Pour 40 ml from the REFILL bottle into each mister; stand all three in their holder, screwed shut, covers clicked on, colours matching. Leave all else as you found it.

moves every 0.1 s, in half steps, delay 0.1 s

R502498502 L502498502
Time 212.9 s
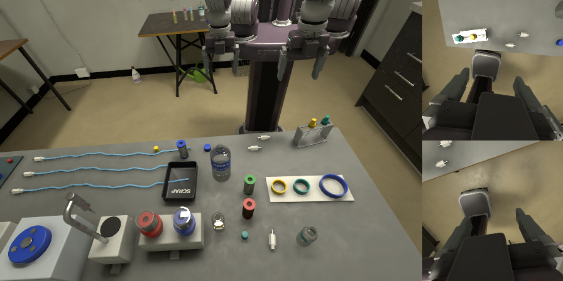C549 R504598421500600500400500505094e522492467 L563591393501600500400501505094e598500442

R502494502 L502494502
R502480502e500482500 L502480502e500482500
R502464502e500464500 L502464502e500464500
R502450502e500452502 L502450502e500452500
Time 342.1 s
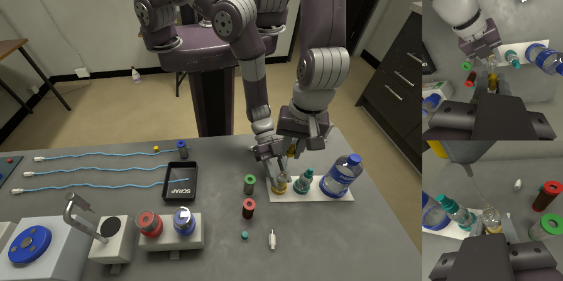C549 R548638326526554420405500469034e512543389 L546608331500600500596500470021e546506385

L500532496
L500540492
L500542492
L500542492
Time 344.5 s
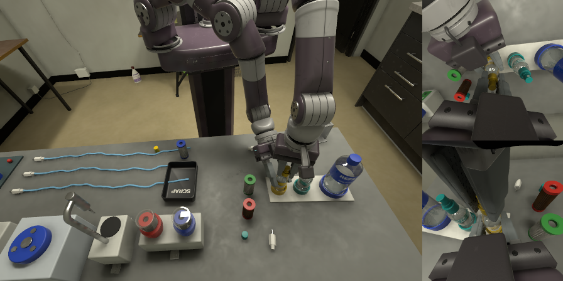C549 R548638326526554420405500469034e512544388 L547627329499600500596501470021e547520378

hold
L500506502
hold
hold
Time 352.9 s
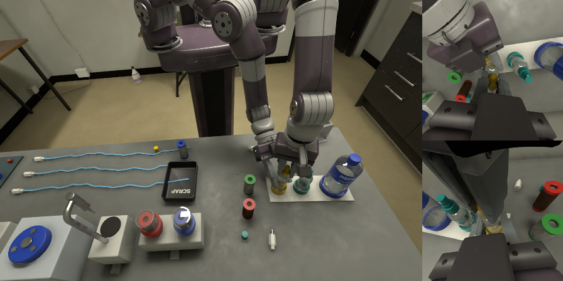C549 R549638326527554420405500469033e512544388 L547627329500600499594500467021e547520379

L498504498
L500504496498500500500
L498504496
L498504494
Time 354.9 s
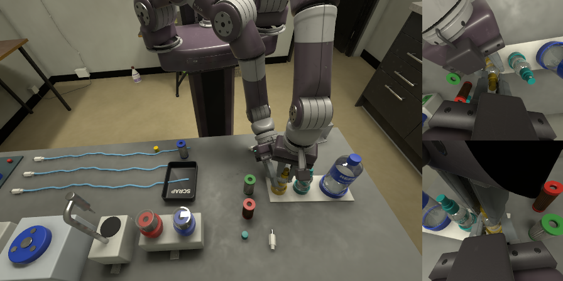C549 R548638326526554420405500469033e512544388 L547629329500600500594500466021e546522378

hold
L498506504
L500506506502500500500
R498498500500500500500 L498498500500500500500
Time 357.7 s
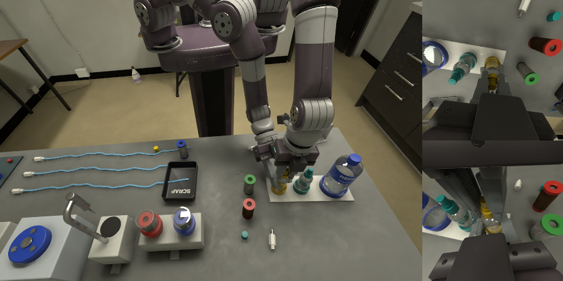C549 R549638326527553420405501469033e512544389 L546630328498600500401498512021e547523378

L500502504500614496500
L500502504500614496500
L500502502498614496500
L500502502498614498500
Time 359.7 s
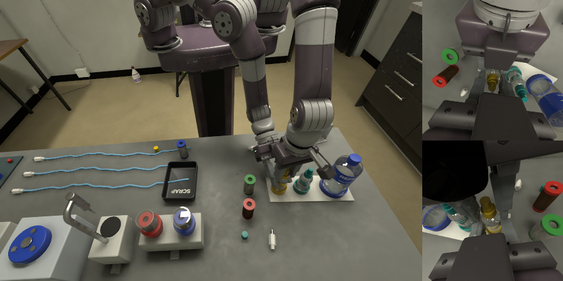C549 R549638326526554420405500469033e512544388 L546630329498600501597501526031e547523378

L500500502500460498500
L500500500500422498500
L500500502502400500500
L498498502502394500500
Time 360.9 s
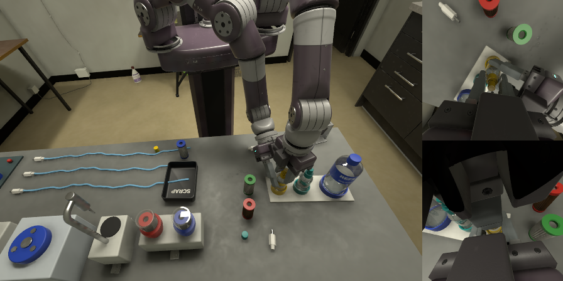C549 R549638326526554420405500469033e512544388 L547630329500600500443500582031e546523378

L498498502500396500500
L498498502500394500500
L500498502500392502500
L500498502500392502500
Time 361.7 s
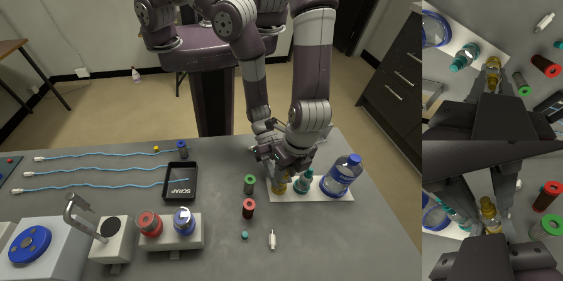C549 R549638326526554420405500469033e512544388 L547630329500600501411500455031e546523378

L498496502500394500500
L498498502500398502500
L498500502500432502500
L500498502500470500500
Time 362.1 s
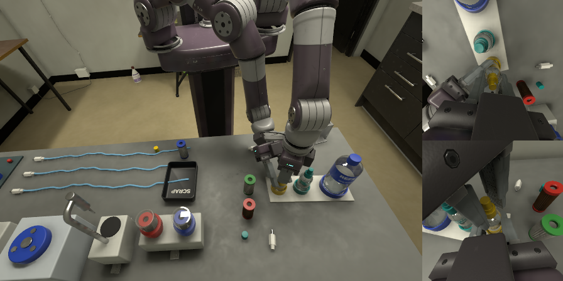C549 R549638326526554420405500469033e512544388 L546630329499600500472500404031e547523378

hold
L498498502500500500469
L498498502500502500500
hold
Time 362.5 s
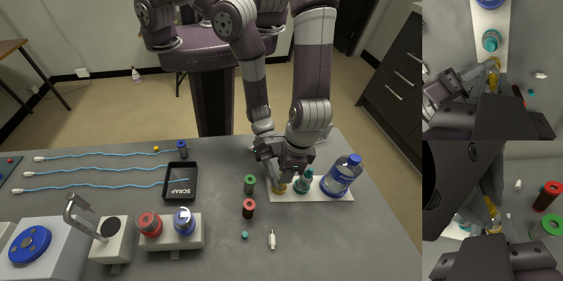C549 R549638326526554420405500469033e512544389 L547630329499600500478500402021e547523378

hold
hold
hold
hold
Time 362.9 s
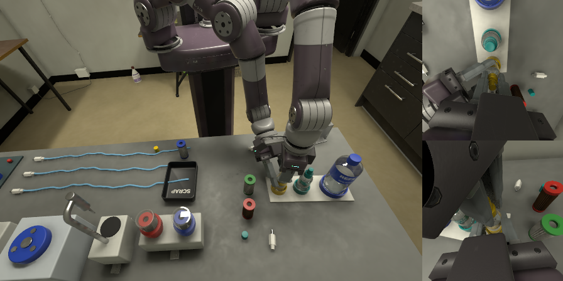C549 R549638326526554420405500469033e512544389 L547630329499600500478500403021e547523378

hold
hold
hold
L500500504500542500500
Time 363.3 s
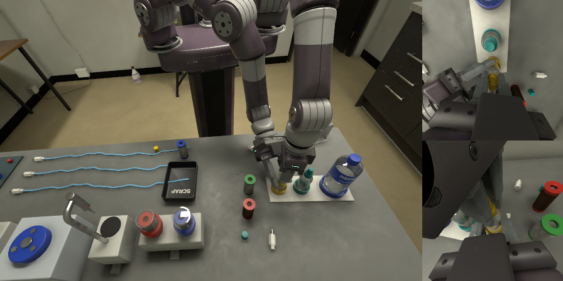C549 R549638326526554420405500469033e512544389 L547630329499600500478500403021e547523378

L500500504500584500500
L500500504500604498500
L500500502500604498500
L500500502500606498500
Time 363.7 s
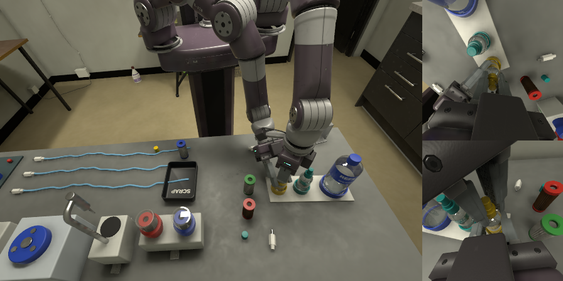C549 R549638326527554420405501469033e512544389 L547630329499600500429499430021e547523378

L500500502500606498500
L500500504498604498500
L500500504498604496500
L500500504500604496500
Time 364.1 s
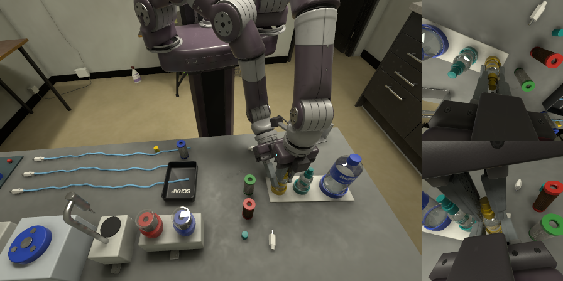C549 R549638326527554420405501469033e512544388 L546630329498600500401498489021e547523378

L500500502500606496500
L500500502498604496500
L500500502498606496500
L500500502498606496500
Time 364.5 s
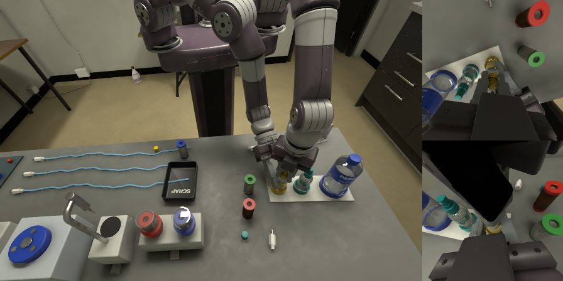C549 R549638326527553420405501469033e512544389 L547630329498600501420498559021e547523378

L500498502498604496500
L500500502498604498500
L500500502498604498500
L500500502496606498500
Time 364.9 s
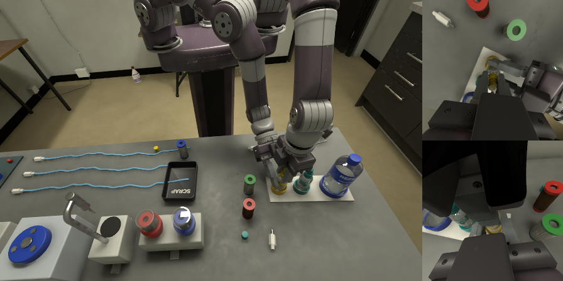C549 R549638326527553420405501469033e512544389 L547630329498600501492499600021e547523378

L500500502496602498500
L500498502498594498500
L500498502498582498500
L500498502498576498500
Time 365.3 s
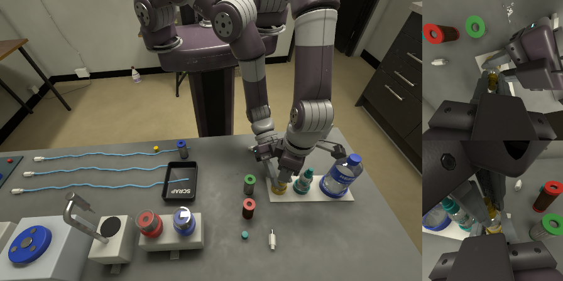C549 R549638326527553420405500469033e512544389 L547631329498600501552500585021e547523378

L500498502498574498500
L500498502498574498500
L498498504498572498500
L498498504500548498500
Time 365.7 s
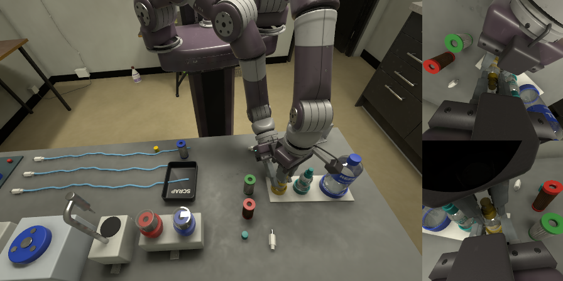C549 R548638326526554420405500470033e512544389 L547631328499600500591501542022e547523378

hold
hold
R498498500
hold
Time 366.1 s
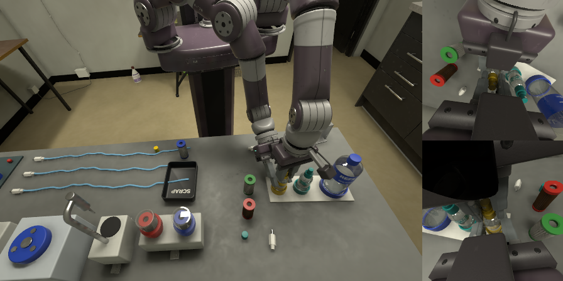C549 R549638326526554420405500469033e512544389 L547631329499600500596500529021e547523378

hold
R498498500500498500514 L500498504500502500513
hold
L498498502
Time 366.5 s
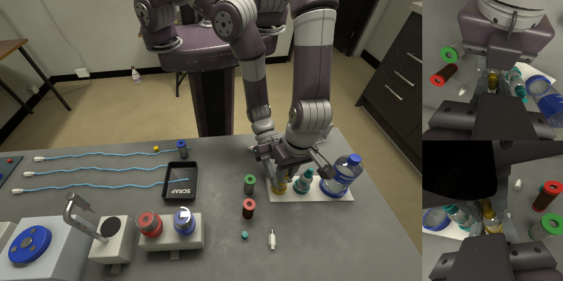C549 R548638326526554420405500469048e512544389 L547631329499600500596501528032e547523378

hold
hold
L498494502
R498498504 L498488502
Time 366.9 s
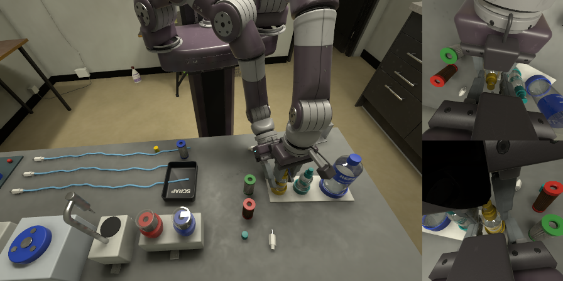C549 R548638326527554420405500469047e512544388 L547631329499600500596501528034e547523378

R497492510 L500472502
R493486518 L500460502
R488476533 L498458502
R482466543 L498466502
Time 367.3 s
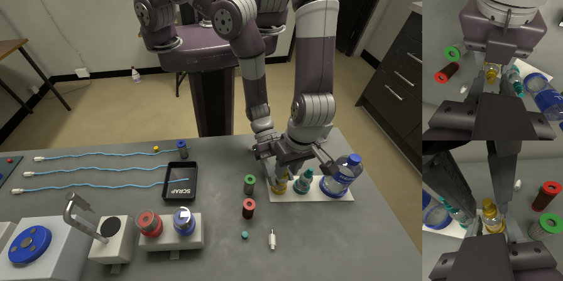C549 R548637328527554420405500468047e512542389 L547626329499600500596501528034e547520379

R476454537 L498480502
R467444526
R454428508
R442410499
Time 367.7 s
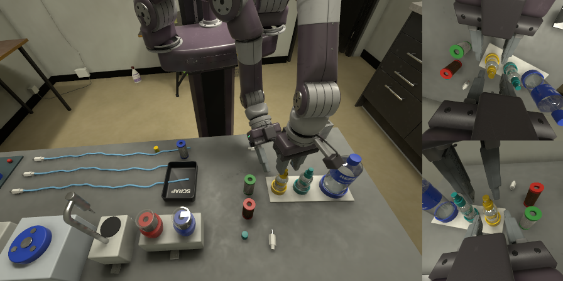C549 R542627336527554420405500468047e509527393 L547622329499600500596501528034e547517380

R432402494500500500500
R423402492
R411420491500500500500 L496498504500494500500
R401444489 L492496506500486500506
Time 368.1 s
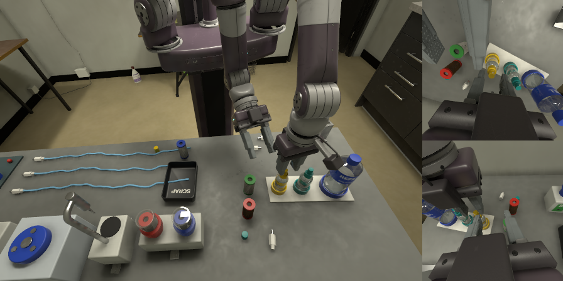C549 R530609334528554421405501468047e499512393 L547622329499600500596501528034e547517380

R389470488 L483494513500464498500
R379488486500500500500 L473492521500440498500
R371496489 L462488530500418500500
R371498489 L454486537500402500500
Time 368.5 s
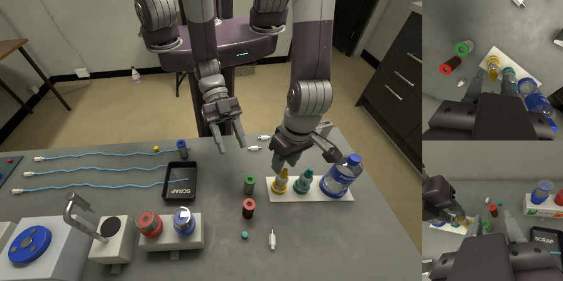C549 R508602332528554421406501467047e483504389 L544621331500600500586500551040e545515381

R375498489500500500500 L452486539500398500500
R375498489 L454486539502396502500
R375498489500500500500 L454486537502394502500
R377500489 L454488537502394502500
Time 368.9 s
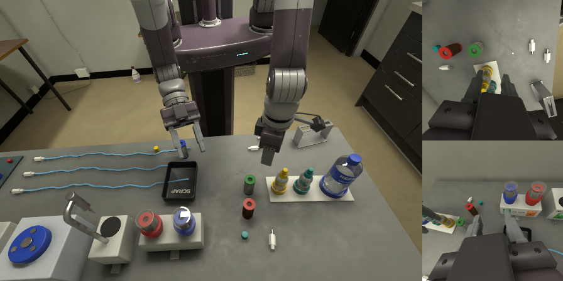C549 R481602329529554421406500466047e462503384 L534618338500600500532500595040e539509386

R381500488500500498500 L454488539500394500500
R393498490 L454486539502396500500
R419496492498500500500 L454486539502396502500
R448498495 L456486538500394502500
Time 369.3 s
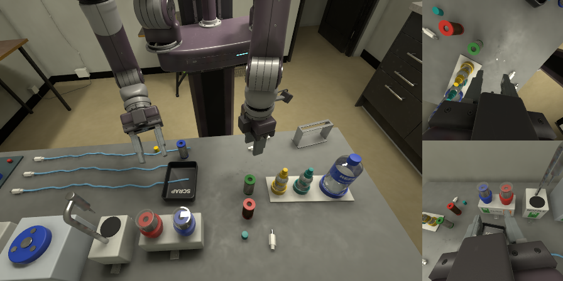C549 R453602326529554421406501466047e438503383 L523615347501600500449500586040e532504391

R476498499 L458486538500394502500
L456488538502396502500
L456488536502400502500
L460488534500408502500
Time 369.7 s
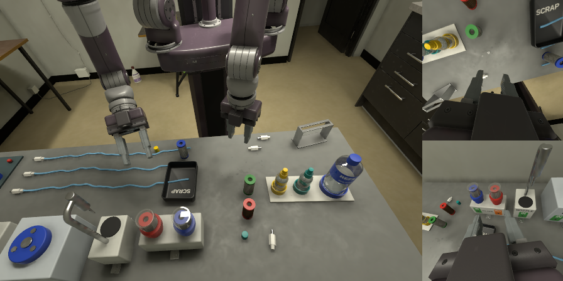C549 R448602325529554421406500465047e435504383 L514613353501600500407501537040e528501395

L469490526500428502500
L481494519502452502500
R502498502 L492496508502476500500
L500498504500492500500
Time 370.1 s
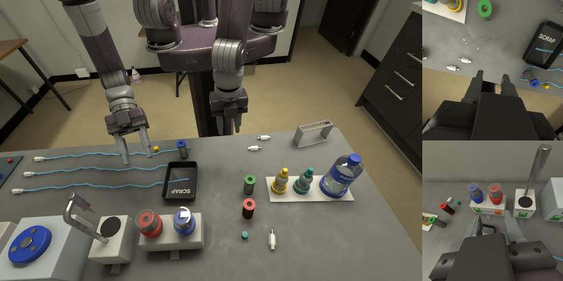C549 R448602325529554421406500466047e436504383 L508612359500600500401500485040e524499398

L502498502
hold
hold
hold
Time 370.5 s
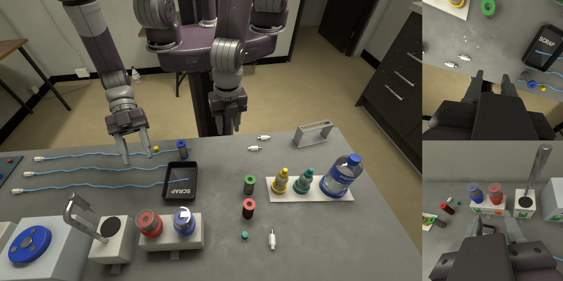C549 R448602325529554421406500466047e436504383 L507611359500600500402501481040e524499398

R504498502
L504498502
R504496502
hold
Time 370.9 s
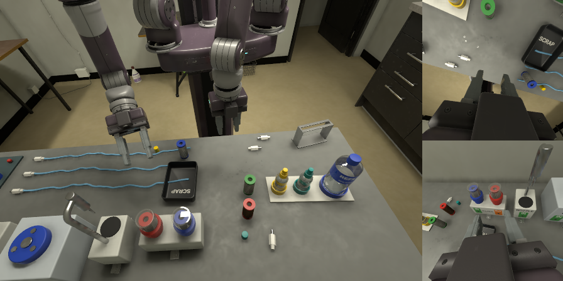C549 R449602325529554421406500466047e436504383 L508611359500600500402501482040e524499398

hold
hold
B500500497
B500500488
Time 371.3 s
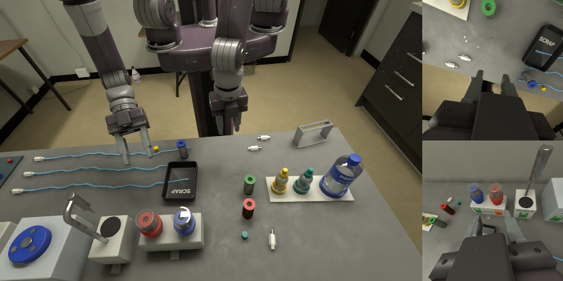C549 R449602325529554421406500466047e436504383 L508611359500600500402501482040e524499398

B500500474
B500500460
B500500448
B500501439
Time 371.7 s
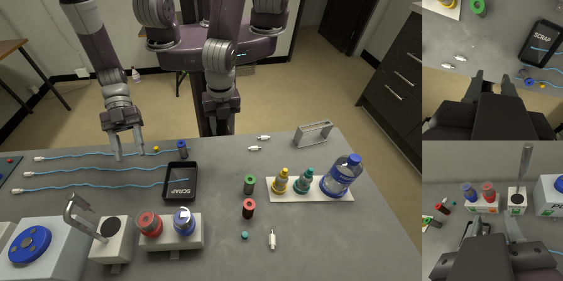C549 R438602330522554419403500474047e428504390 L499611358500600500400500490040e518499396

B501501431
B501500425
L502500502 B500500421
B500500421
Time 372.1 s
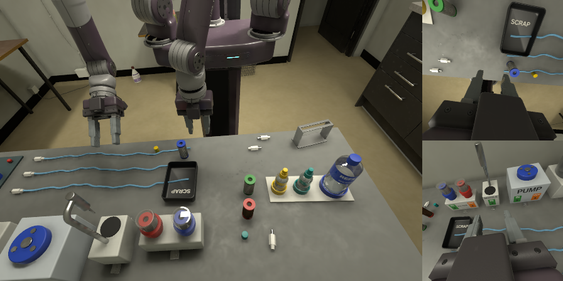C549 R417602342508554416400500491047e420504401 L483611359501600500400500508040e509499393

B500501425
B500501430
B500500438
B501500448
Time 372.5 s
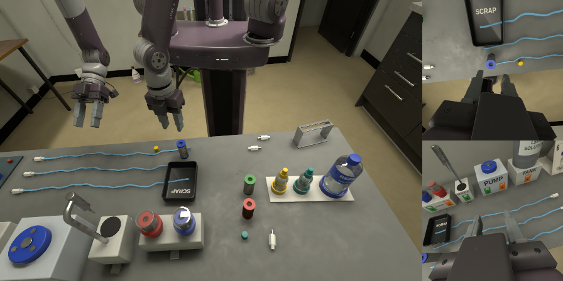C549 R394602362489554417401500513047e410504420 L462612365501600500404501529040e495499392

B501500460
B500500473
B500500487
R504498502
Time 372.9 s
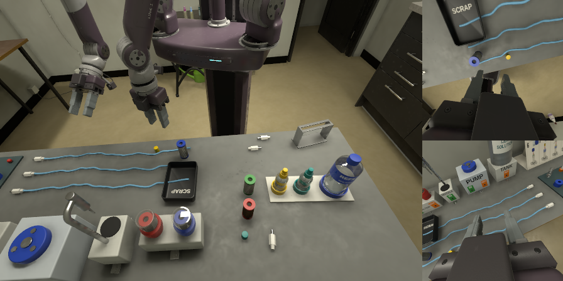C549 R383602376479554419403500526047e406504431 L451612370501600500409501541040e487499393

hold
hold
hold
hold
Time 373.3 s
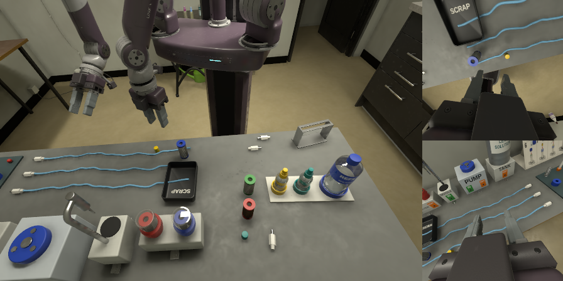C549 R383602376479554419403500526047e406504431 L451612370501600500409500541040e487499393

L496512502
L488530505500502500500
L474556505500506502500
L462576508500508502500
